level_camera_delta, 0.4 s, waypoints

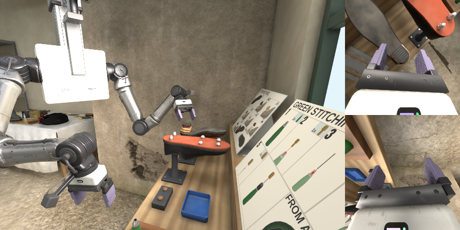R -237 354 404, 12 99 8, -98 10 19, 94. L 78 206 821, 24 72 -65, -94 -1 -35, 69. Base. Camera 456, 0 23 97, 100 0 0

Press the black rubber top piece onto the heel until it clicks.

R500500501 L489463532500500500500 B500500500
